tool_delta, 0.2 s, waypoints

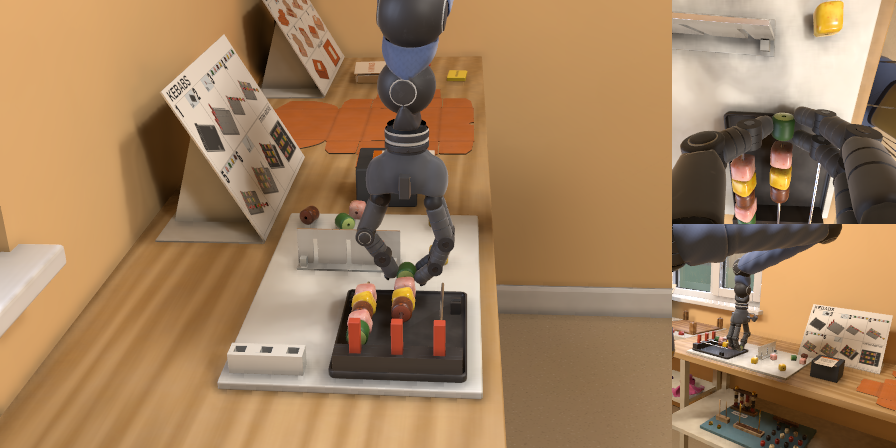R 77 587 1179, -1 100 0, 99 1 -14, 22, tips 0 -23 176, 15 20 178, -15 21 178. Base. Camera 651, -2 40 92, 100 4 0

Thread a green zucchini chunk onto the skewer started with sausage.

R495500500500500498485t500513495i500490496m500491497 B500500500
